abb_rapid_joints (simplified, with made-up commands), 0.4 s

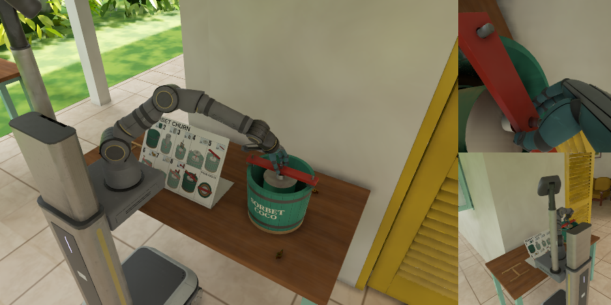R joints 45 44 -30 72 59 48 -104, 364 -507 952, -8 -38 -92, 100 -1 -8, 34, tips 13 14 104, 18 61 105, 3 61 105. Torso joints 524. Base. Camera -534 -837 1700, 69 43 -59, 53 -85 1
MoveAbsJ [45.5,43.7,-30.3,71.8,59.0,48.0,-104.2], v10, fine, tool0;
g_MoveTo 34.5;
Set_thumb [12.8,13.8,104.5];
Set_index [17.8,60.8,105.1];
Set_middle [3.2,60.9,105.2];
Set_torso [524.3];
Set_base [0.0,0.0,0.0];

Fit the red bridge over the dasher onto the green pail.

MoveAbsJ [45.1,42.5,-31.6,69.8,56.9,50.6,-101.3], v40, fine, tool0;
g_MoveTo 41.1;
Set_thumb [12.7,11.1,104.5];
Set_index [18.3,65.0,105.1];
Set_middle [3.2,65.1,105.3];
Set_base [0.0,-0.1,0.0];
